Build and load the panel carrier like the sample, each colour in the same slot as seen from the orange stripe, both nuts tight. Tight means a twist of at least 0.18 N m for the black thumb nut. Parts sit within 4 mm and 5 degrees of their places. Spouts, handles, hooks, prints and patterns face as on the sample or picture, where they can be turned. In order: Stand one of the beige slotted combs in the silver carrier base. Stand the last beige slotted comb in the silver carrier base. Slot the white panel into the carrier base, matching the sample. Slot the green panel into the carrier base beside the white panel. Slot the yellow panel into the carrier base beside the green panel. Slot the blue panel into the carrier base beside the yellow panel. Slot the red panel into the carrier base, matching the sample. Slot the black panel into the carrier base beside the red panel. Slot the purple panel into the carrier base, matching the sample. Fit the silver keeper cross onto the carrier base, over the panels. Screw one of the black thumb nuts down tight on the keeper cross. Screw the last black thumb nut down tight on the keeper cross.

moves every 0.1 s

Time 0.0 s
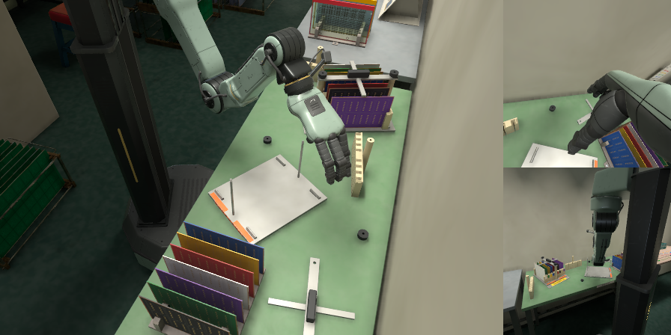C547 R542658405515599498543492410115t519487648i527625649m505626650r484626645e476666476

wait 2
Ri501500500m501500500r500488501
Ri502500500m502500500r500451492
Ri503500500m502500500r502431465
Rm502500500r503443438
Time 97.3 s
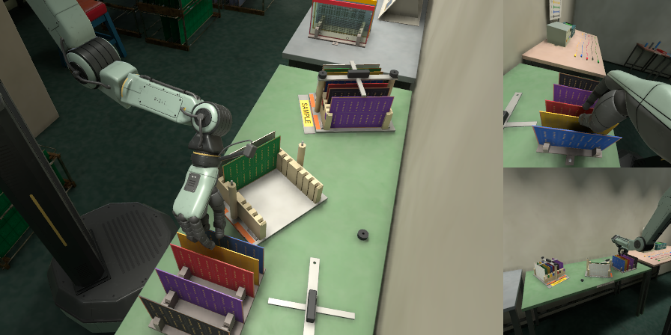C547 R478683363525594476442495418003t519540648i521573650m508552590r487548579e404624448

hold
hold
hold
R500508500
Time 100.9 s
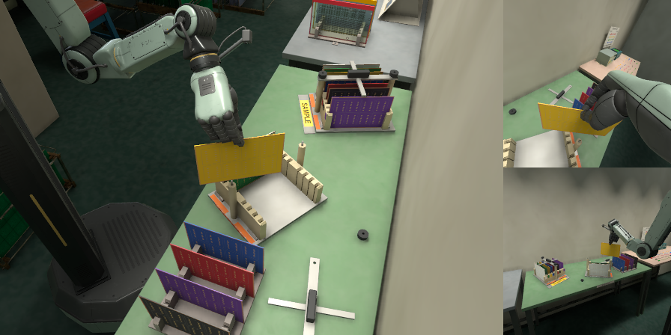C547 R492645406533594494499494400000t519549646i523562648m508554576r487551568e395630462

R514500541501481499500
R513502537501481499500
R511503530500481499500
R509507525500482500500
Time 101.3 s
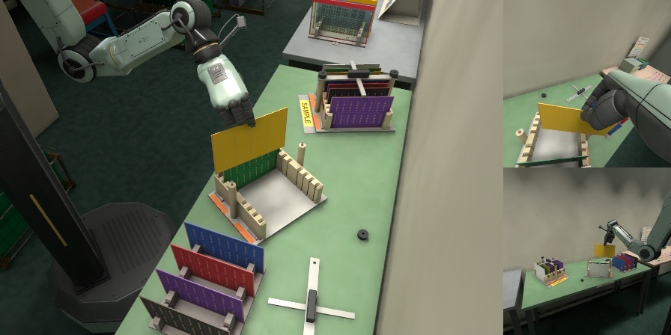C547 R498647422534594504528494404000t519549646i523562648m508554576r487551568e390632466

R509515525501487500500
R510524527501492499500
R508534523501496499500
R505539516
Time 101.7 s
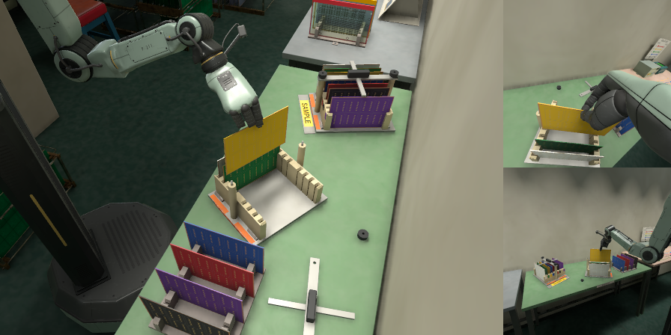C547 R502659433533594508538495408000t519549646i523562648m508554576r487551568e386633468

R502534508500500500500
R500523502
R500510500t507532484
hold
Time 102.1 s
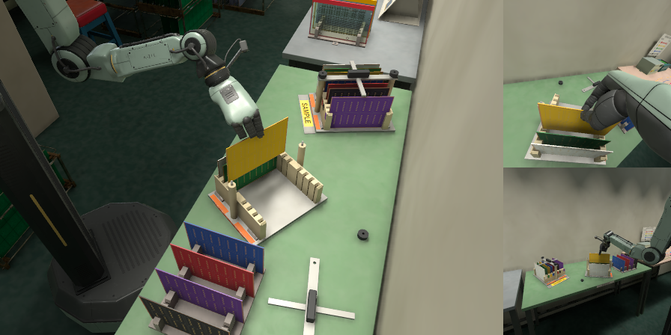C547 R502668434533594508538495408000t520549646i523562648m508554576r487551568e384633469

hold
hold
hold
R500504499
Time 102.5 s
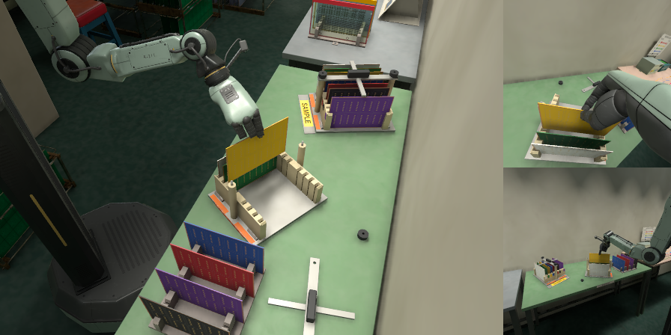C547 R502668434533594508538495408000t520549646i523562648m508554576r487551568e384633469

R501509499500501500500
R501510500
R501510500
R500510500
